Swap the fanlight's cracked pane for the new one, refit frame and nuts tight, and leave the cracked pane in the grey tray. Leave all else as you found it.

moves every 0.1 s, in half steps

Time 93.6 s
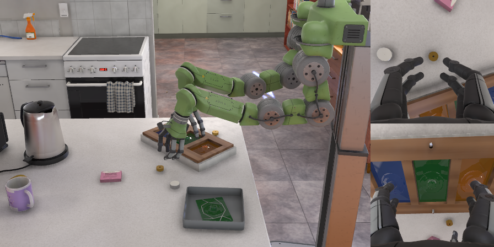C524 R499706689499600498567500426126t518417641i518583641m482583641r482417641e571665711 L480707639465594502452481586038t518528647i518474647m482474647r482526646e577664633

hold
R512500508499484502500t500503502i500498501m500498501r500501501 Lt500499500r500501500
R522500516501464504500t500508505i500492504m500492504r500507504
R537500527502438507500t500511505i500489505m500489505r500510505
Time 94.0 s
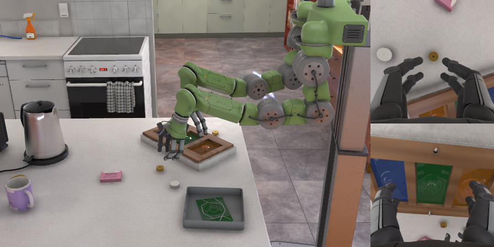C524 R501706691497600498579501438126t518422644i518579643m482579643r482420643e573666713 L480708639465594502452481586037t518527647i518473647m482473647r482527647e577664633

R547498535503418509500t500510503i500490504m500490504r500511504
R554500539505406510500t500507502i500492503m500492503r500510503
R554500539507404511500i500490501m500490501r500510501
R554502539509404511500t500502500i500487500m500487500r500513500
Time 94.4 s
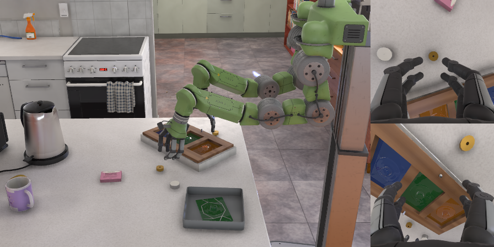C524 R512706699490599498599510500120t518431647i518567647m482567647r482433647e586670718 L480707639465594502452481586037t518527647i518473647m482473647r482527647e577664633

R552502541511404512500t500504500i500488500m500488500r500513500
R552502539513404511500t500508500i500489500m500489500r500512500
R552502539515404511500t500510500i500488500m500488500r500513500
R552502539517406512500t500509500i500488500m500488500r500513500
